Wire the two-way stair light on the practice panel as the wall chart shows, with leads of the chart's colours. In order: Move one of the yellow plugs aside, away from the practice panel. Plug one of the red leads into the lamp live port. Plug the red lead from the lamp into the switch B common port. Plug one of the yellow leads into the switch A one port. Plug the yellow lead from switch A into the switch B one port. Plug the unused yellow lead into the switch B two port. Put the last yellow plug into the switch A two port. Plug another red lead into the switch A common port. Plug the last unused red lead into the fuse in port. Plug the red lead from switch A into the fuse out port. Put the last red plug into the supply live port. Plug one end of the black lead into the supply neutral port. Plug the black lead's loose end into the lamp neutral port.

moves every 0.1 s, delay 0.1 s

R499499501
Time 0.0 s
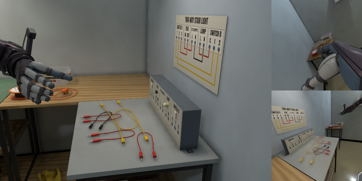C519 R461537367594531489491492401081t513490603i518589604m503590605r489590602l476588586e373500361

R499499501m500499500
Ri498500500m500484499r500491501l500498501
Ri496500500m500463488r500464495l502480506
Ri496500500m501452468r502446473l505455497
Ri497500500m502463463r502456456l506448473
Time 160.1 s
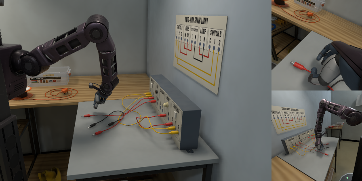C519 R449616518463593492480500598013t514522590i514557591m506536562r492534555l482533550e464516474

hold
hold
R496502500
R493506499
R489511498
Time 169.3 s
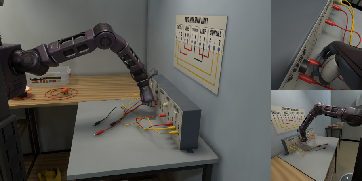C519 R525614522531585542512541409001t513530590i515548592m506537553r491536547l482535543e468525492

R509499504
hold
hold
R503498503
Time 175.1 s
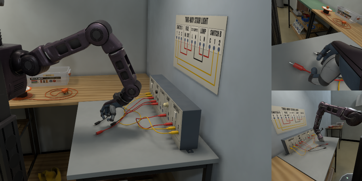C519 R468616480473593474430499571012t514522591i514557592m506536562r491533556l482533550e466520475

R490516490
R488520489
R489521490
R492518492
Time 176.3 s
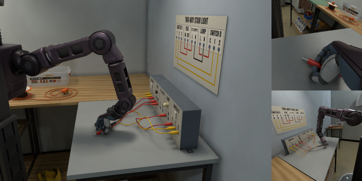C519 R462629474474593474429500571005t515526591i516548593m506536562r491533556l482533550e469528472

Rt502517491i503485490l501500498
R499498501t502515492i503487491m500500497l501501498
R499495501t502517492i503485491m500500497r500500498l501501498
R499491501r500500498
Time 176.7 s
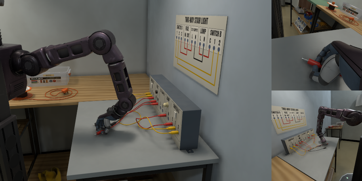C519 R462629474474593474429500571002t515527589i516547591m506536559r491533553l482533548e469528472

R499488501m500500497r500500498l500500498
R499485501t502516491r500500498l500500498
R499484500
R499485500m500500498r500500498l500500498
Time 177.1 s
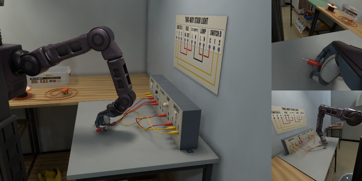C519 R462625474474593474429500571002t515528590i515547591m506537556r492533551l482534546e468524473

R499488501
R499493501
Rm500501499r500501499l500501499
hold
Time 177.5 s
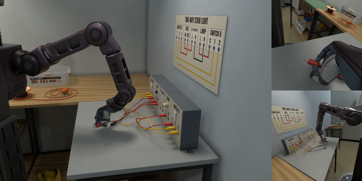C519 R462620474474593474429500571002t515528590i515547591m506537554r492533549l482534544e466520473

hold
R499497501
R500493501m500500499r500501499
R501489502499497499500
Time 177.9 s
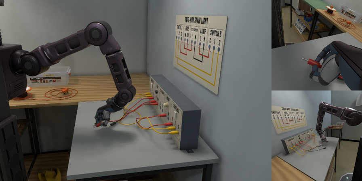C519 R462619474474593474429500571002t515528590i515547591m506538553r492534548l482535543e466520473

R503487503499494499500
R507485506498489499500
R511483509498484498500
R515483512498479497500
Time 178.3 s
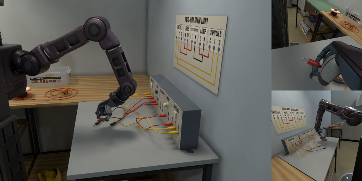C519 R465614475478593469422502562002t515528590i515547591m506537552r492535547l482535543e464516475

R518483513498475496500
R520486515498471496500
R522490516498469495500
R523493516499468495500e498497524
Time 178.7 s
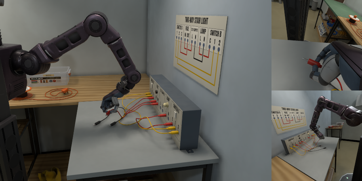C519 R473608481496592462405508529002t515528590i515547591m506537552r492535547l482535543e463512482

R523493516499467495500e497497523
R522494516500468494500
R522495515501468494500
R522496514501467495500
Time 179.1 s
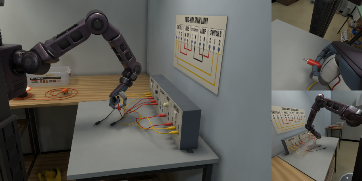C519 R484605487521592466403516483002t515528590i515547591m506537552r492535547l482535543e461510491

R523497515502467495500
R523498515503468495500
R524498515504468495500
R524499514504467495500
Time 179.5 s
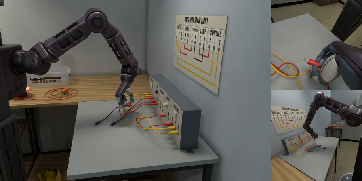C519 R494604494539590483422523442002t515528590i515547591m506537552r492535547l482535543e459509496

R524500514504467496500
R523502514504468497500
R524504514505469497500
R523506512505471498500
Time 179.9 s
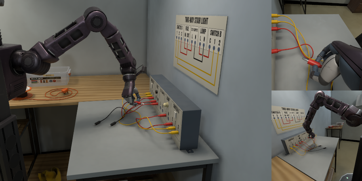C519 R505605501546589509458530415002t514528590i515547591m506537552r492535547l482535543e459508496

R522508510504473498500
R521510508504476498500
R519512506504479499500
R516512504503483500500
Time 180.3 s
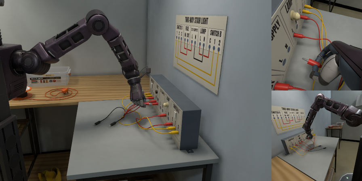C519 R514609506540586531492537407002t515528590i515547591m506537552r492535547l482535543e461511492

R513512503502487500500t503516490r500501499
R511510502502490499500
R508508501502493499500
R505505501501495500500
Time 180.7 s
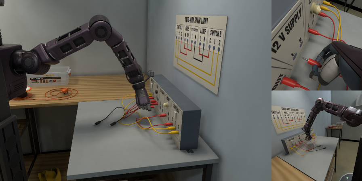C519 R520613507533585540509540409002t515528590i515547591m506537552r492536547l482535543e465516489

R503502501
R501501501500499500500
hold
hold
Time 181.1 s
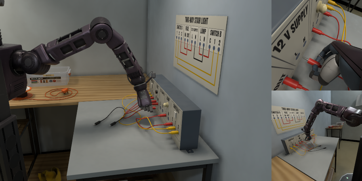C519 R521615508532585542512540409002t516528590i515547591m506537552r492536547l482535543e466518488

hold
R500499500500499500500
R502499500501498500500
R504499501501497500500
R505499501500497500500
R506499501500497500500
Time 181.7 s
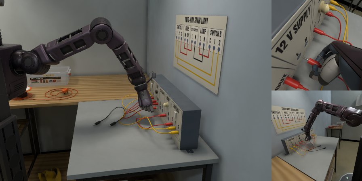C519 R522615508530585543514541410002t516528590i515547591m506537552r492536547l482535543e466519487

R505500501
R503500501500499500500
R502499501
hold
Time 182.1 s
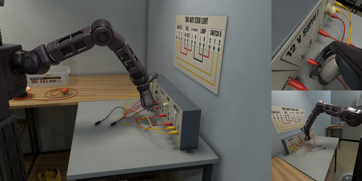C519 R525615508529585544517541410002t516528590i515547591m506537552r492536547l482535543e467521485

hold
hold
R501499501t502518489i504482487
R503499501t503523484i505478482
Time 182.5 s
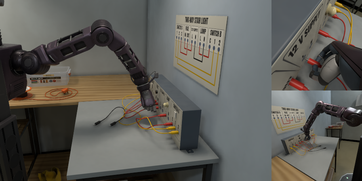C519 R525615508529585544517541410002t515528590i515547591m506537552r492536547l482535543e467521485

R505499502t504524483i506477481
R507499503t504525482i506476480
R508499503
R507498504
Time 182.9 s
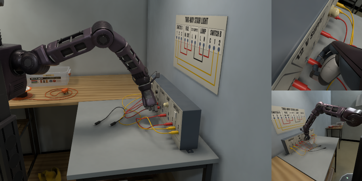C519 R527615509529585544516541410001t515529590i515548592m506537552r492536547l482535543e468522485

R508498505
R510498505
hold
hold
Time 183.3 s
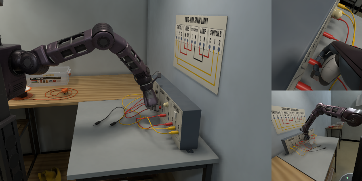C519 R528615509528585544516541410001t513530589i515548592m506537552r492536547l482535543e468524485

R505498504i506474478
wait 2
R503498503
R501499502
R499499501
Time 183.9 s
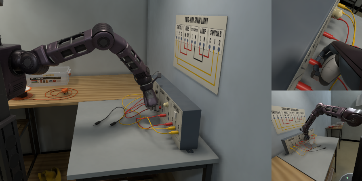C519 R528615509529585544516541410001t514530589i515548592m506537552r492536547l482535543e468524485

R498499500
R497499499
R497499499
hold
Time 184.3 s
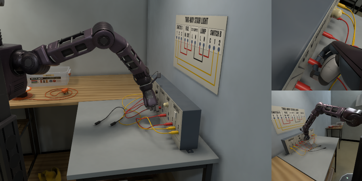C519 R528615509529585544517541410001t515529590i516548592m506537552r492536547l482535543e468523485

hold
Rt501514492i503485491
Rt499500500i500499500
Rt500498500i500502500
Rt500496500i500504500
Rt500494500i499507499m500499502r500500501l500500501
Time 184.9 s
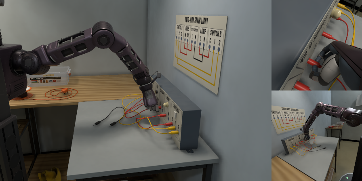C519 R528615509529585544517541410005t515527591i515549592m506537552r492536547l482535543e468523485

Ri499507499m500499506r500497503l501498502
Rt499499500i499504500m500499507r500498505l500499504
Ri500501500m499500507r500499503l500499503
R498499500i500499500r500500502
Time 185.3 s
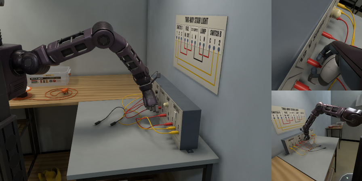C519 R528615509529585544517541410011t515522591i514556592m506536558r492534550l482533546e468523485

R498497499t500501500m500500503r500501503l500500501
R496495498l500500501
R493492496m500500501r500501503
R488489494500501500500r500500502l500500501
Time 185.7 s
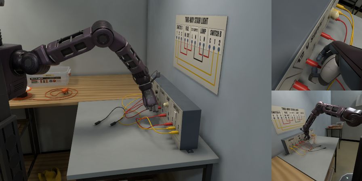C519 R527613508529585544517541410010t514524591i514555592m506536562r492535553l481533547e467521485

R484487493500503500500r500499502l501500503
R480489493498508500500e491482509
R478491493497513500500e491483515
R476494496497519500500t500497500i500502500
